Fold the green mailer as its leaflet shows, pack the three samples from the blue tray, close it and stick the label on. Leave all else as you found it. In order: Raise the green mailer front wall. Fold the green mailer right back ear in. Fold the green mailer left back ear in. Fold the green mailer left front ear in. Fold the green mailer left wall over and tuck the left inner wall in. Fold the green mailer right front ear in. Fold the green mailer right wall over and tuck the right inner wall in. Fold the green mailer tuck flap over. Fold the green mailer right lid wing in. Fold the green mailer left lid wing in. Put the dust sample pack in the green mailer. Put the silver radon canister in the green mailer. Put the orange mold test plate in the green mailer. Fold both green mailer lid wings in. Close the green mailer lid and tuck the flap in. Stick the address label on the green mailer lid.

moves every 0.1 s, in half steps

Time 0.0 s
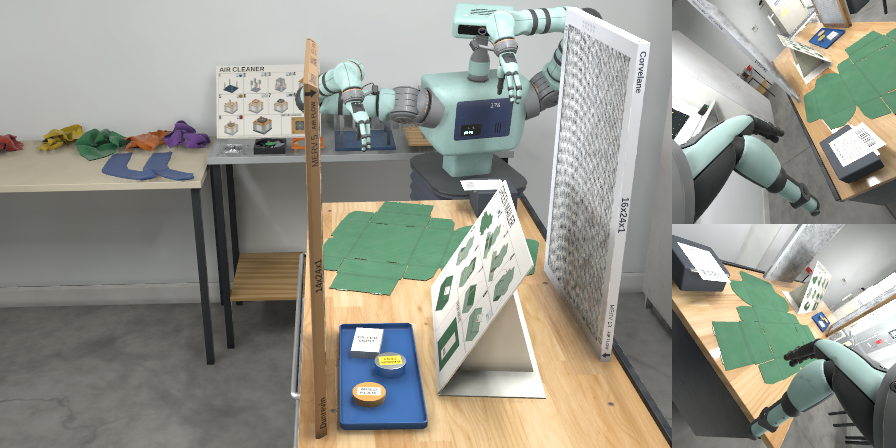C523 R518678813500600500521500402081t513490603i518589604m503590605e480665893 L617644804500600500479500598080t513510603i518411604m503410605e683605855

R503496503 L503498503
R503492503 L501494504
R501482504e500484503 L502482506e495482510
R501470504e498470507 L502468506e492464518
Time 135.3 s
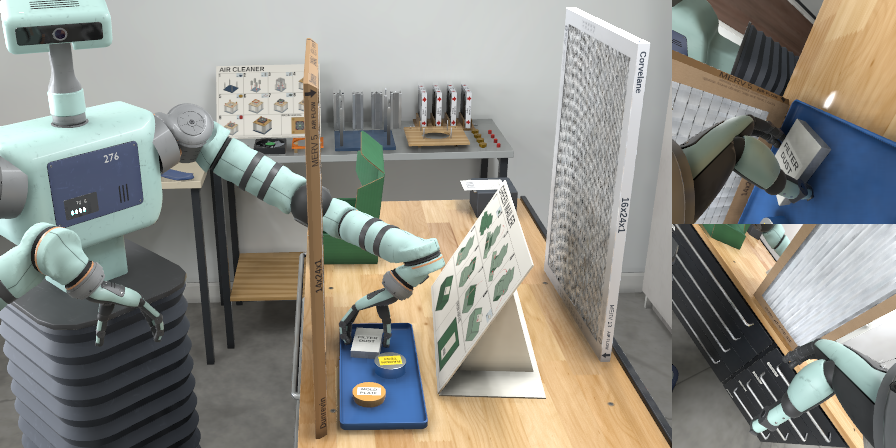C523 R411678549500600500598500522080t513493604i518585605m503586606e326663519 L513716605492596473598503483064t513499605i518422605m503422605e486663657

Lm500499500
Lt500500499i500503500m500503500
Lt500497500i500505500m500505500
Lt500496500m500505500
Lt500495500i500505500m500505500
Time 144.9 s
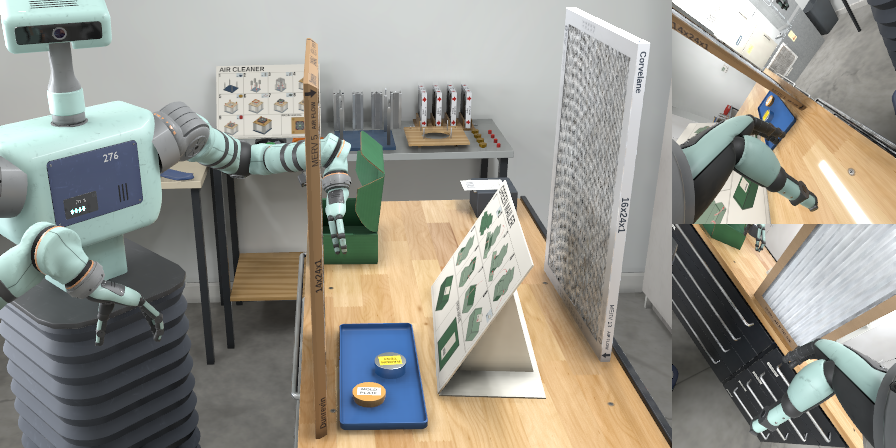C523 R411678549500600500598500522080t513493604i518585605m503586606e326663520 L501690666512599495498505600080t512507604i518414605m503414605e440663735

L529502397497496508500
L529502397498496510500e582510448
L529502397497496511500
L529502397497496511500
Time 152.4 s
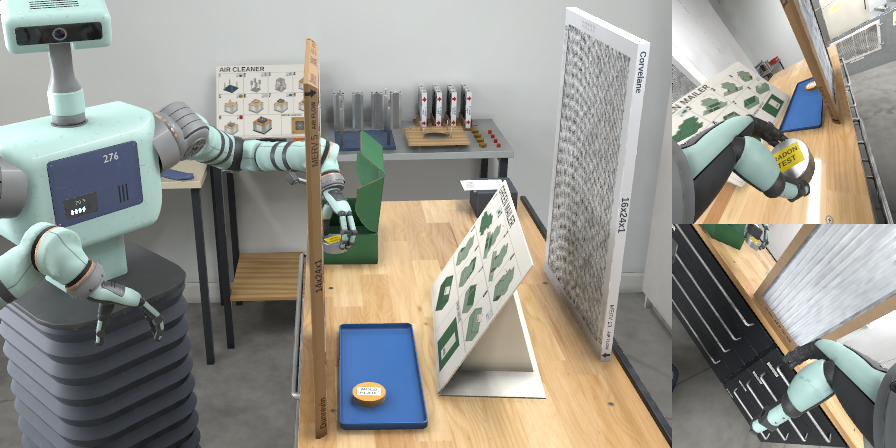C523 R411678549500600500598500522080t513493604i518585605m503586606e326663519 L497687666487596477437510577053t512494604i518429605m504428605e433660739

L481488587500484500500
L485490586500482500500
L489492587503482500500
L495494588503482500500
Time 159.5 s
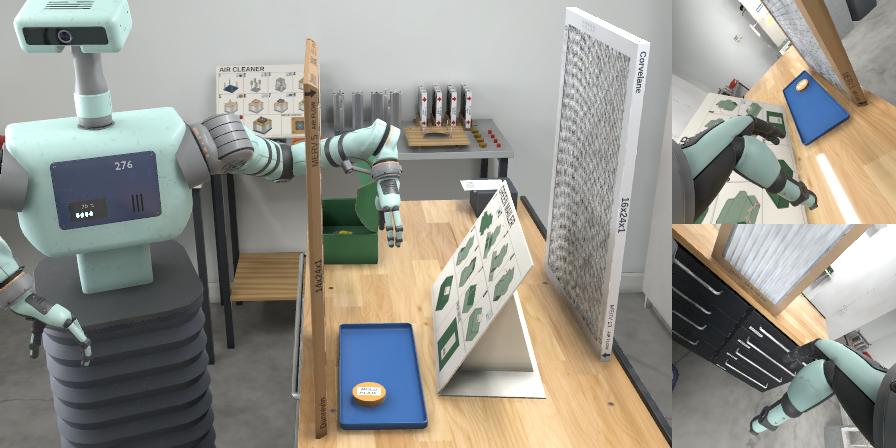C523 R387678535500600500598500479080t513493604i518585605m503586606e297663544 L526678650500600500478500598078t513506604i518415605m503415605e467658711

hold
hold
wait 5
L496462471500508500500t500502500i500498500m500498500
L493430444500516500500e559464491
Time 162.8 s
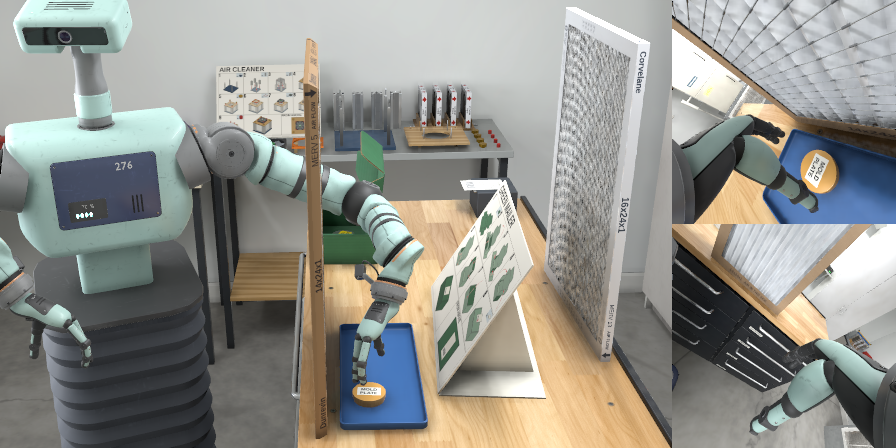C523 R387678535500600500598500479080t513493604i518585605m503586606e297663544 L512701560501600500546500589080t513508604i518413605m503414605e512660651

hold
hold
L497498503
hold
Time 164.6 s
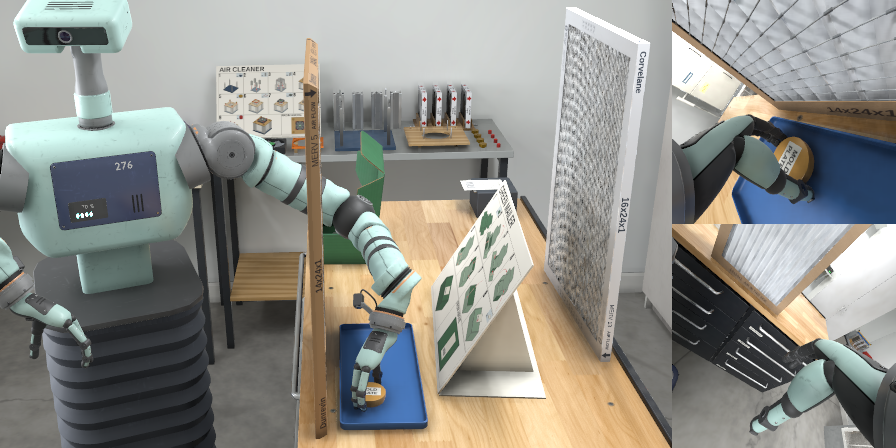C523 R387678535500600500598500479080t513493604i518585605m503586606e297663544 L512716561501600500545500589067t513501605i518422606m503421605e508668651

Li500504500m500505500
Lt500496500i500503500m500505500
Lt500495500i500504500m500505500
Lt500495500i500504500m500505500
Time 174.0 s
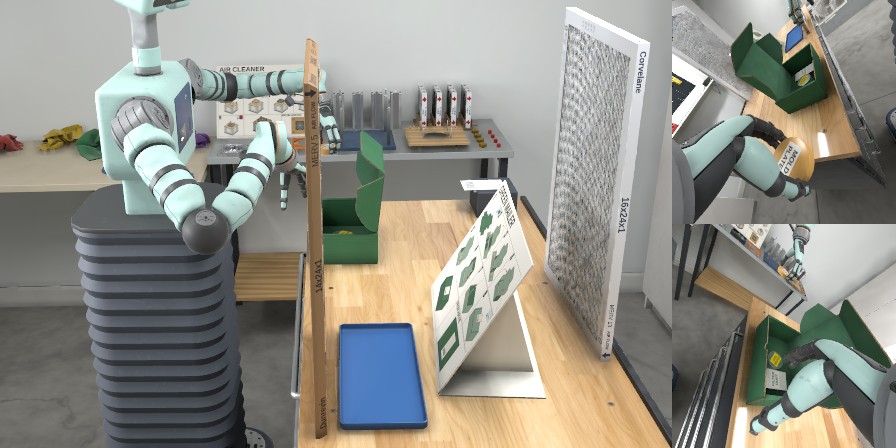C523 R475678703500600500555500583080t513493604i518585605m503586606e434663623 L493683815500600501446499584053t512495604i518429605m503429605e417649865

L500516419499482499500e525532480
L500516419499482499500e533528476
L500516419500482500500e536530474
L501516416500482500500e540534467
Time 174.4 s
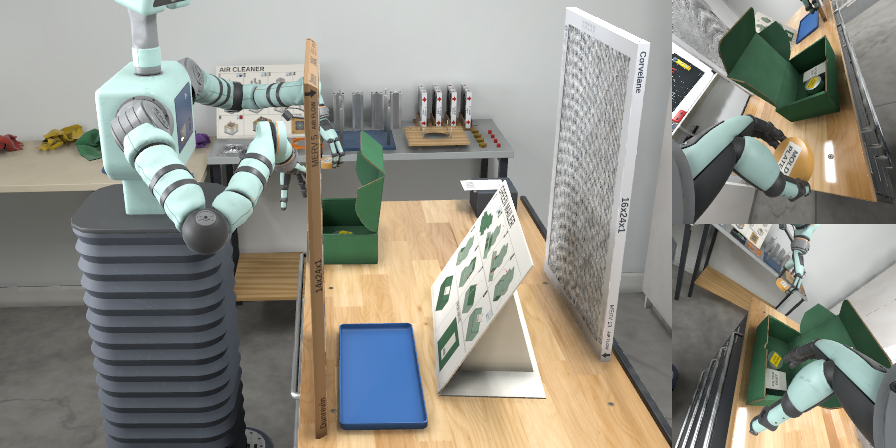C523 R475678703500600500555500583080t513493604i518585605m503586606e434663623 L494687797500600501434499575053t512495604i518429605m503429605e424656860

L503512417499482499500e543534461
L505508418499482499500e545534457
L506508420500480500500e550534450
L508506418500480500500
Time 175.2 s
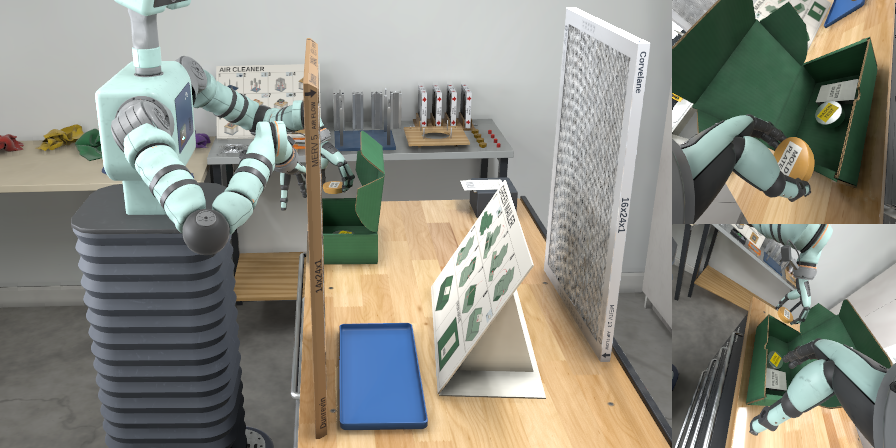C523 R475678703500600500555500583080t513493604i518585605m503586606e434663622 L498692761500600501415499553053t512495604i518429605m503429605e446668836

L516534437499480499500
L513554454499480499500
L506570473
L503574489499496499500
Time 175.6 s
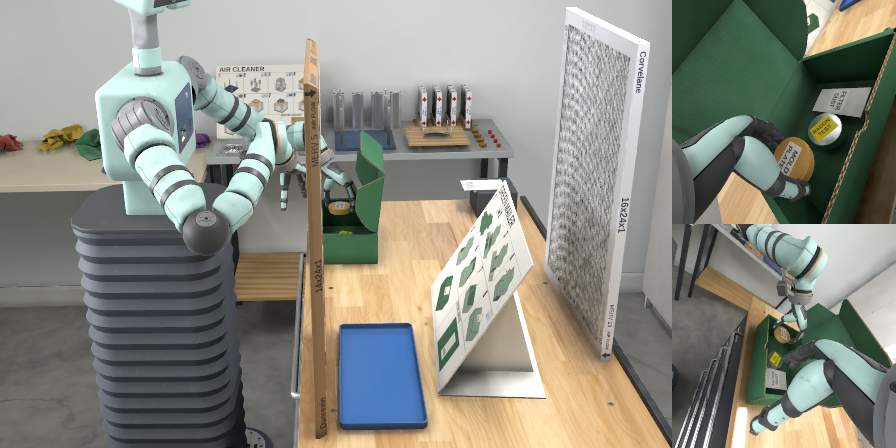C523 R475678703500600500555500583080t513493604i518585605m503586606e434663622 L502704750500600501409499542053t512495604i518429605m503429605e448675825

L500566497
L499552501
L497534503t502483499
L497518503t502487500i499508500m500505500
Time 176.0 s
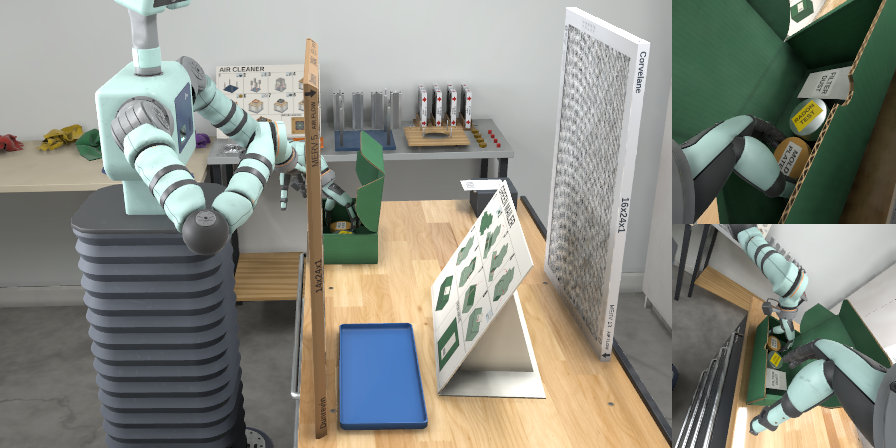C523 R475678703500600500555500583080t513493604i518585605m503586606e434663622 L502716749500600501409500542053t512495604i518429605m503429605e444680823

Lt500496500i500503500m500502500
L499500501t499500500i500499500m500499500
Lt499501500i500499500m500498500
Lt499501500i500498500m500498500
Lt500502500i500498500m500497500
Lt500504500i500496500m500496500
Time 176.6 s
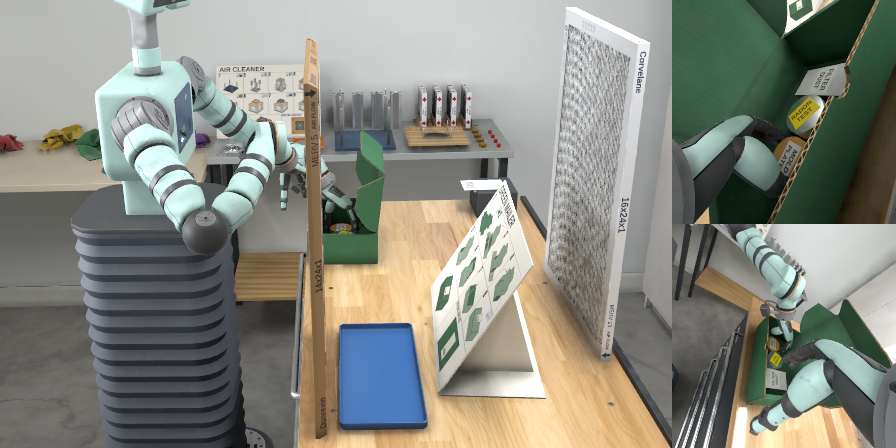C523 R475678703500600500555500583080t513493604i518585605m503586606e434663622 L502717749500600501409500542059t512497604i518426605m503426605e444680823

Lt500503500i500497500
Lt500501500
hold
hold
Lm500499500
Lt500499500
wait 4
L497496503
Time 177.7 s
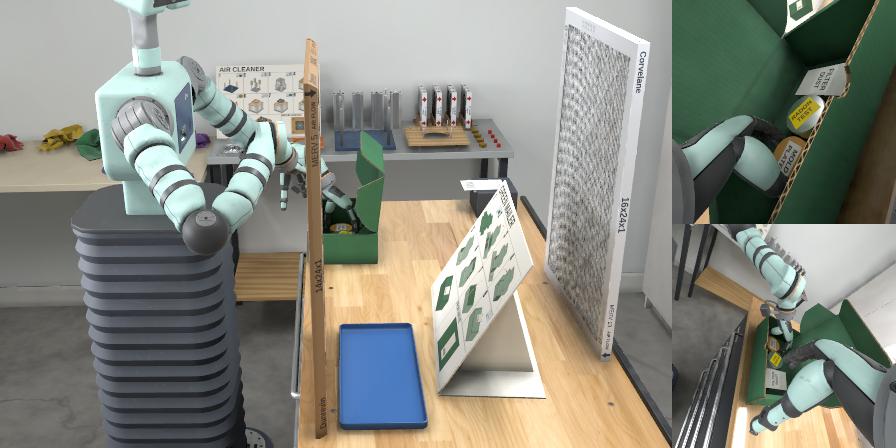C523 R475678703500600500555500583080t513493604i518585605m503586606e434663622 L502717749500600501409500542064t512499604i518423605m503423605e444680823

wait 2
L499498501
hold
L499490501
L497458503500506500500
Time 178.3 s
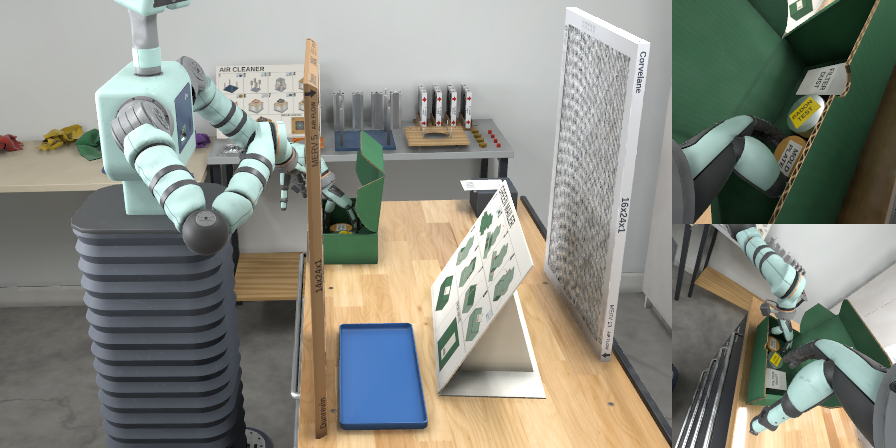C523 R475678703500600500555500583080t513493604i518585605m503586606e434663622 L502716749500600501409500542064t512499604i518423605m503423605e444680823

L494426505500512500500
L488414508500520500500
L484414512500528500500
L475420520501532501500
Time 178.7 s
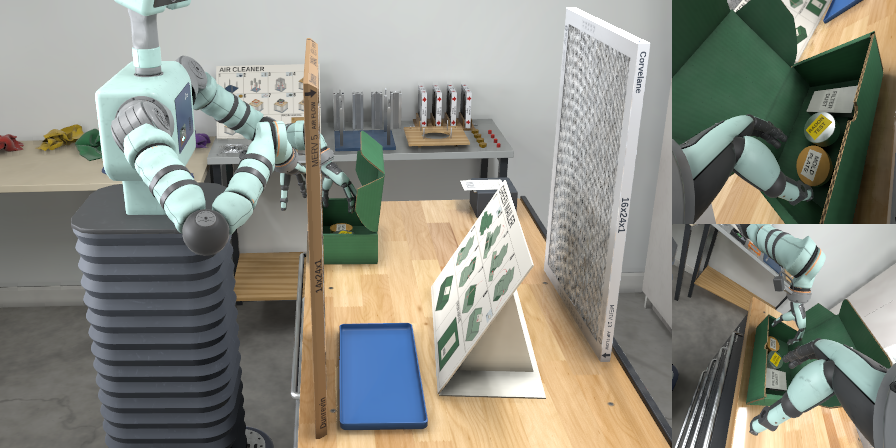C523 R475678703500600500555500583080t513493604i518585605m503586606e434663622 L500699751501600501416500555064t512499604i518423605m503423605e449672829

L463426528500532503500t500502500i500497500m500497500
L448440535499532501500t500507500i500492500m500493500
L438452542500532500500i500493500
L431458543501532501500
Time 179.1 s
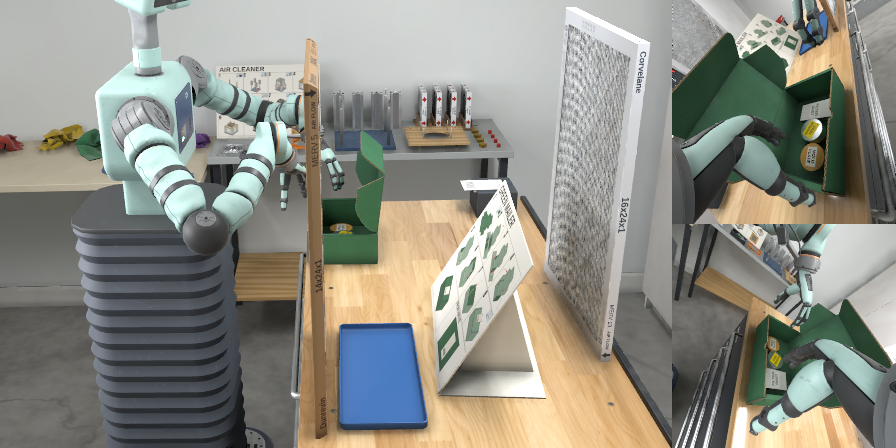C523 R475678703500600500555500584080t513493604i518585605m503586606e434663622 L490686758501600501432500573076t512505604i518416605m503417605e447663841

L430460538500530503500e469470552
L439464530500526503500
L455470524500520503500
L475482511500512503500
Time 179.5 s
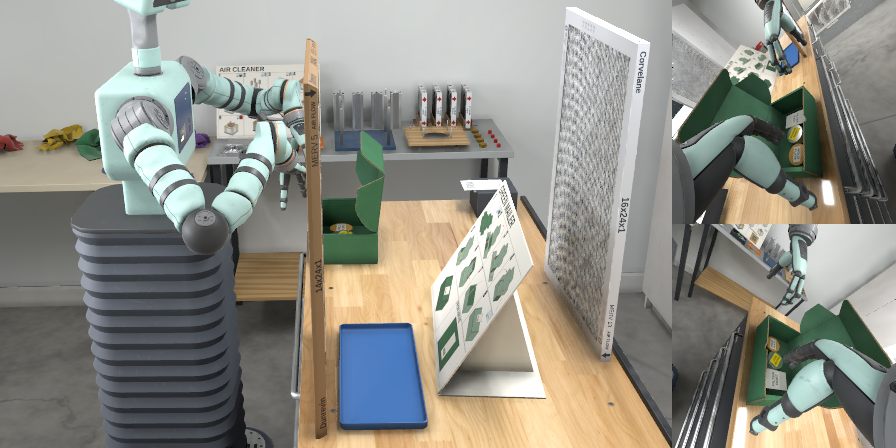C523 R475678703500600500555500583080t513493604i518585605m503586606e434663622 L477679765500600500447500585078t512506604i518415605m503416605e441657850

L491494502
hold
L499498501500500500500
hold
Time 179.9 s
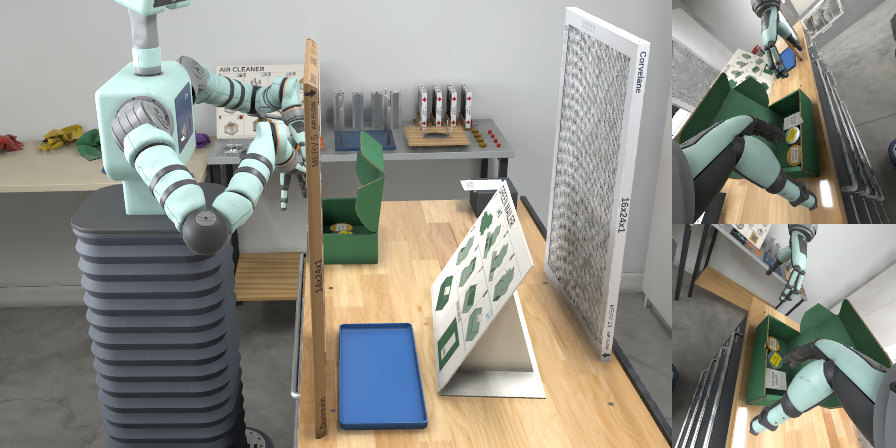C523 R475678703500600500555500583080t513493604i518585605m503586606e434663623 L476678766500600500449499586078t512506604i518415605m503416605e440656851

R501492499501500499500t500503500i500497500m500498500 L503492500497500497500t500498500i500502500m501502500
R526470496511498488500t500506501i500497501m500499500 L528472502489502488500t501492502i500505501m501503500
R553448490520498477500t500519502i500489502m500494500 L555448502481504479500t500498500i500502500m500501500
R566440487523498472500t500502501i500499500m500499500 L566440502475504474500t500491501i500505501m500503500e493516495
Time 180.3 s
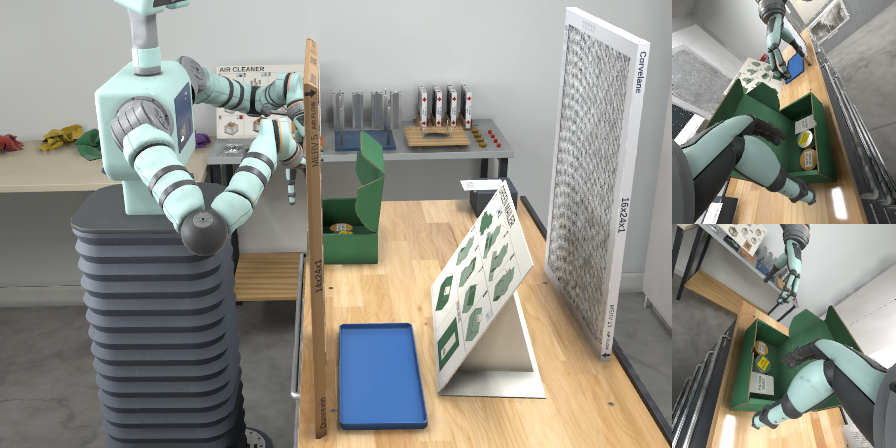C523 R482672702508599508554489584069t513500605i518581607m503584606e433663622 L483672766508599493451510586071t513502605i518419606m504418605e440656851

R569438487523498472500t500512501i500492501m500496500 L571438504473504473500t500502499i500499499m500499500e495526488
R567438488523498472500t500492499i500505499m500501500 L571438504475504472500m500499500
R569438490523498472500i500504499e511524528 L571442501476502473500m500499500
R575446497518498476500t500491498m500501500e526520538 L577448493480502478500
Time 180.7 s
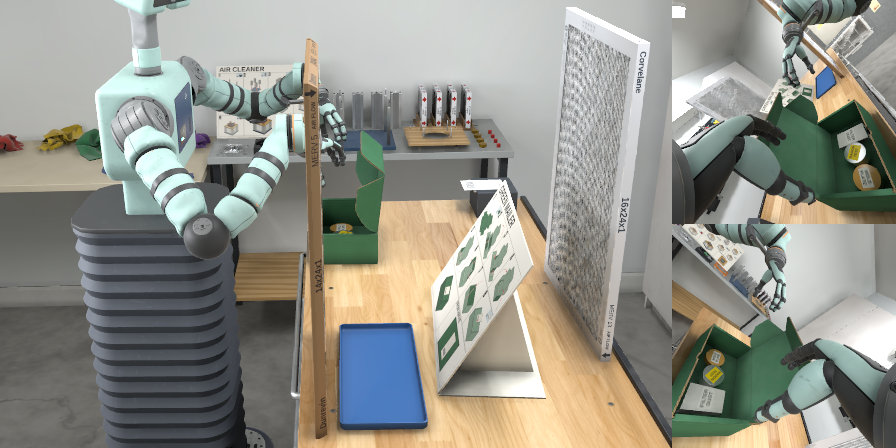C523 R498659700528593525547464581069t513500606i518580606m503582606e435667626 L500659766527593473458536583072t513503605i518418605m504417605e441661848

R583458506515500481500i500502499 L584458486484502482500
R594472513512500487500 L592472480487502485500
R594492515509500489500 L592490477491500490500
R573530513 L575528482495500494500
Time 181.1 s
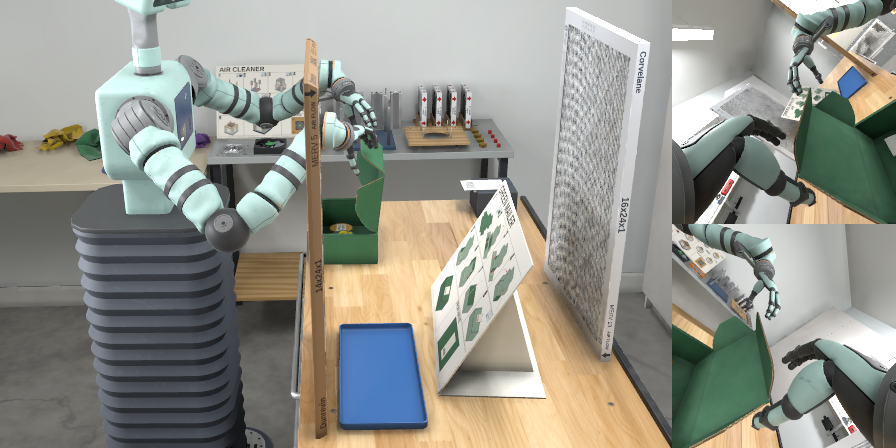C523 R518653703537586534542452577073t513497604i518582605m503583606e444667636 L520653762535586464464548580073t513503605i518418605m504418605e450662838

R546560510e503534543 L546560486e505538455
R514548522500500497500 L511548477
R490520533500498494500 L486522467499500496500
R472508535502496493500 L471508467496504493500
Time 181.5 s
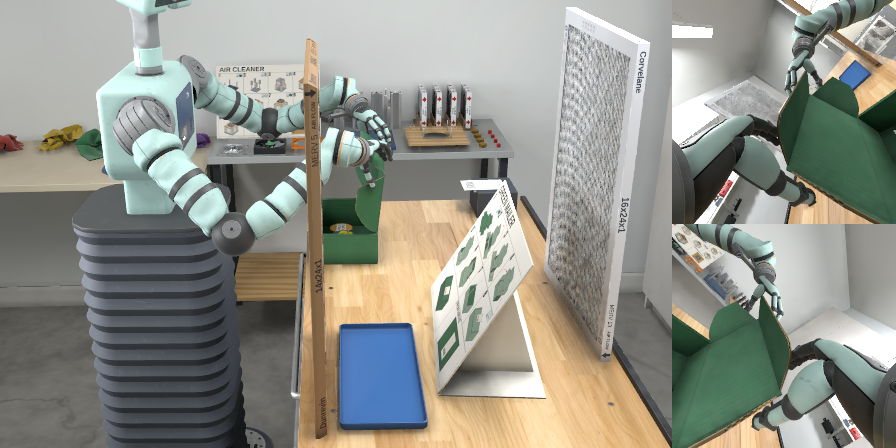C523 R524663707539585535540450577074t513496604i518582605m503583606e444673643 L526663756537585463465550579073t512504604i518418605m504418605e450668831

R463506530505492490500 L462508472495508491500
R456508520508488488500 L454508485492512488500
R450512507506484486500t501502501 L449512497492518485500
R449514500506478489500m500499500 L449514503494524490500t502498501
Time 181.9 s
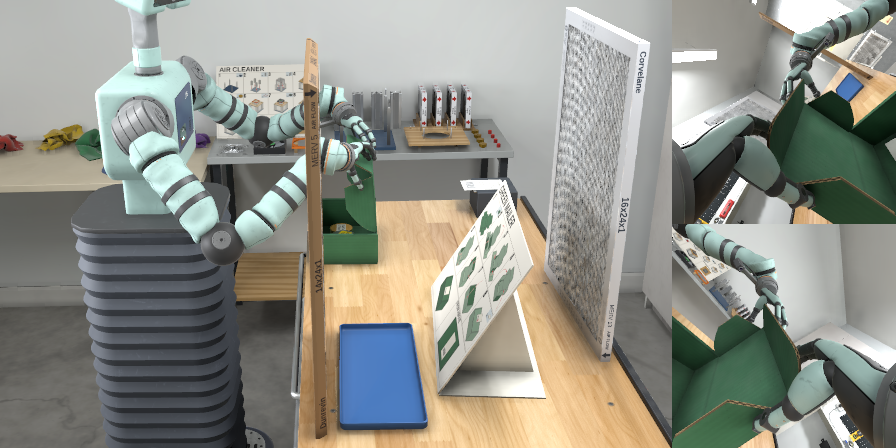C523 R515665712543580542529444578075t511495604i518582605m503583606e438679643 L517665753540580455477556580074t511505604i518418605m504418605e444674832

R450516501506472492500m500501500 L449516503495526494500i500502501
R453520502503470495500t502509501i500495501m500498500 L452520503496530496500t502497500i500501500m500501500
R455524500500468500500 L456524502499532499500t502499500m499500500
R457528500497468503500 L459528502501532501500t501493501i500506501m500502500
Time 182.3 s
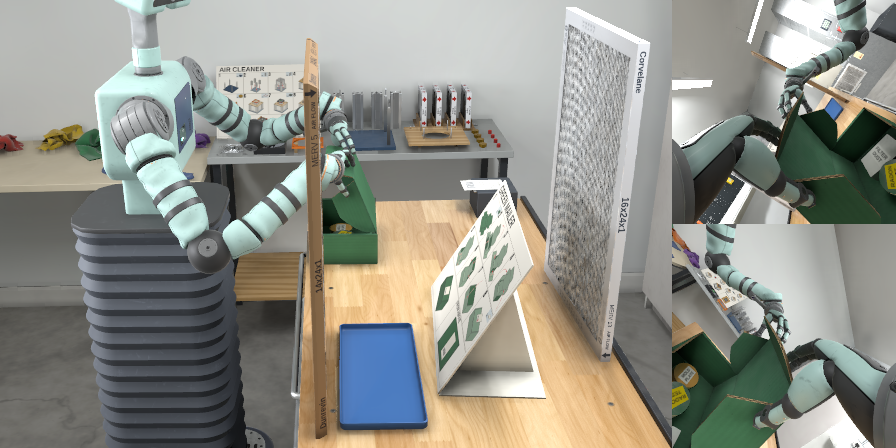C523 R504670712536577553509441580070t512499605i517581606m503581606e432681640 L506670753532577445497559581074t512504604i517418605m503418605e439677834

R462526499496472501500t500505501i500495501 L462528502505530503500t501494501i500504501
R465510491497494508500i500494501m500499500e485502486 L466528504510528502500t500499500i500501500m501500500
R468492485496516517500t500504500e477500477 L471526504513524502500t500502500i500499500m500499500
R472482487495526518500t501504500i500499500m500499500 L473526503515520502500t500503500i500499500m500498500
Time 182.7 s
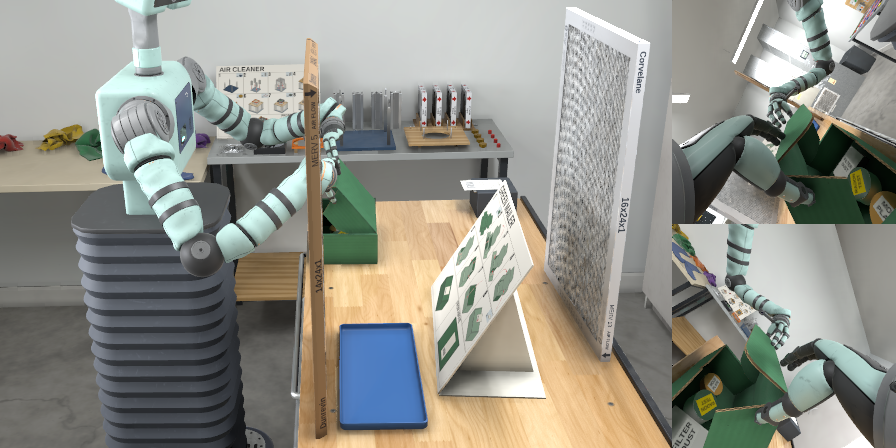C523 R497673710528581552508444582064t512502606i517576607m503580606e428682636 L498676754520581444513554583073t512504604i517417605m504418605e439676836

R476482492496528517500 L477528504517518501500t500501500i500501500m500500501
R483486496498524513500t500494499i500505499m500501500 L484522503513512502500t500501500i501500500m500500501
L494508500507504502500t500502500i500498500m500499500
R500498500500502503500
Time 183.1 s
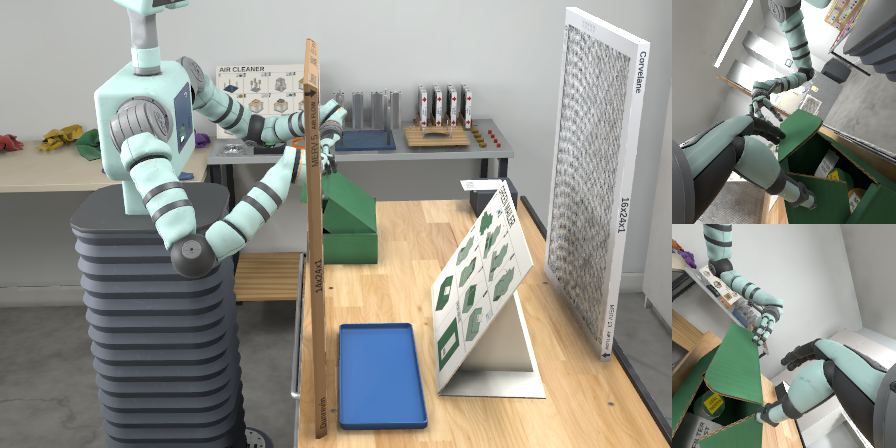C523 R493670709529584546527447581067t513500605i518580606m503580606e426680632 L495681755514585449521547586078t512506604i518416605m504415605e440674837

L501500499
hold
hold
L497496500500500500500
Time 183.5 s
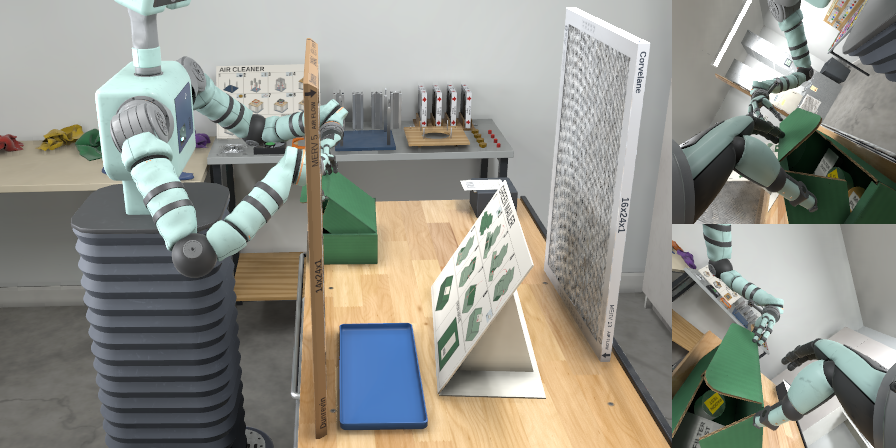C523 R494670709528585546527448581070t512498604i518581606m503581606e426680632 L495681755514585450521547586080t512507604i517414605m504414605e440674837

Lm500502501
Lm500502501
hold
hold
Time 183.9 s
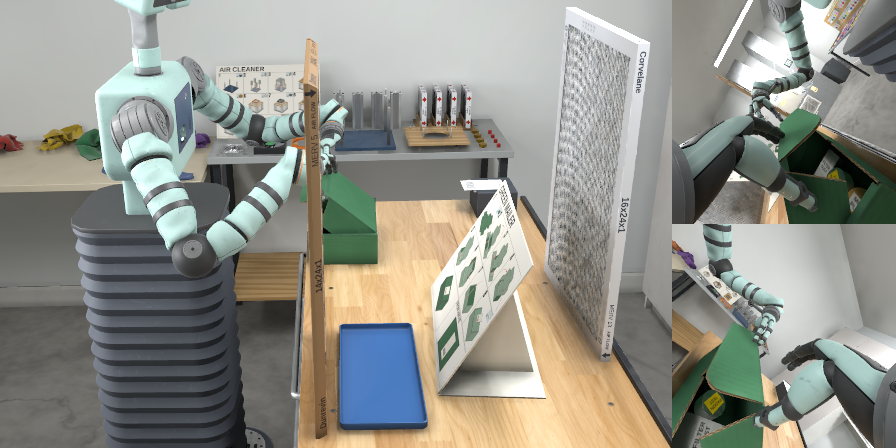C523 R494670709528584546527447581070t512498604i518581606m503581606e426680632 L495681755514585449521547586080t512507604i517415605m504414605e440674837

R496494501500508506500 L494506500503502500500
R494490502499518511500t500503500i500498500m500498500 L492514500506506500500m500502500
R491490505496524514500t500505500i500496500m500495500 L494510500506504500500
R491490508496528517500t500505500 Lm499503501
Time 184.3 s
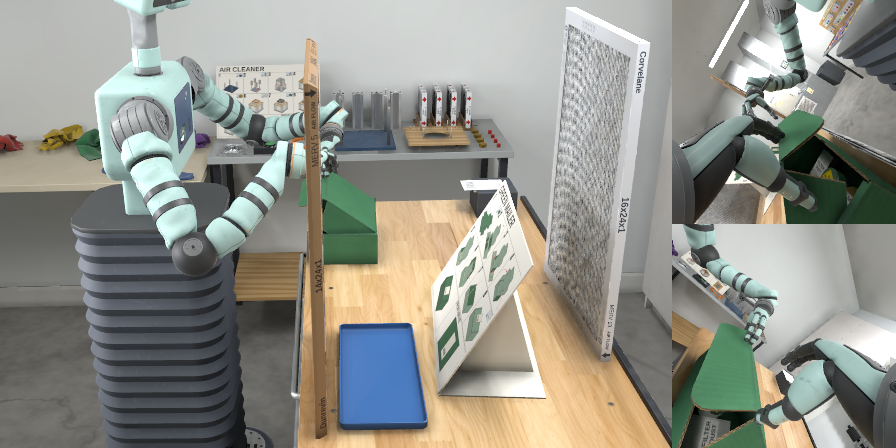C523 R492669710526588540543452577064t513502605i517578606m503578605e426679631 L494682755512586451523545586080t512507604i517415605m504413605e440674837

R494490511496528517500t500504500i500496500m500495500
R494492514496528517500t500501500i500501500m500500499 Lm499504501
R493494517496528517500t500511500i500494500m500497499
R494496524498528518500t500501500i500499500m500499500e530500524
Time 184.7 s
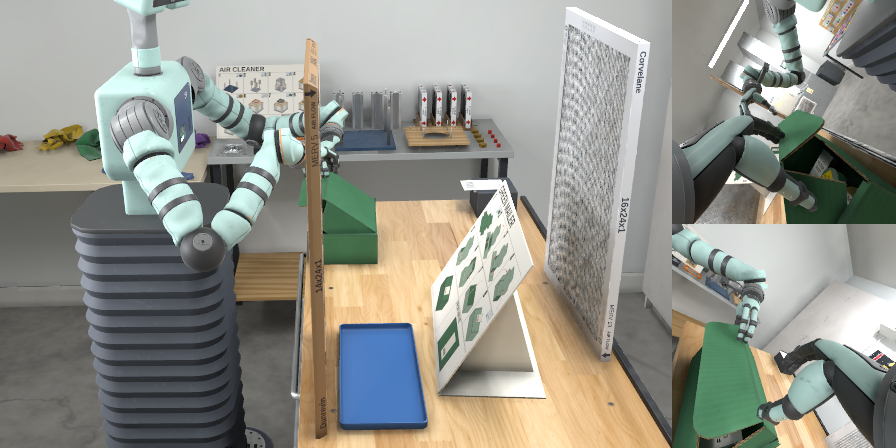C523 R491668713523592532564461566054t513508605i517574606m503574605e431677632 L494682755512586451523545586080t512507604i517415605m504414605e441674837

R495502534498530518500t500508500i500495500m500496500
R498510542496530517500t500496500i500500499m500500501 Lm499504500
R497512548496528517500 Lm499505500
R497514548498528518500i500501500m500501500
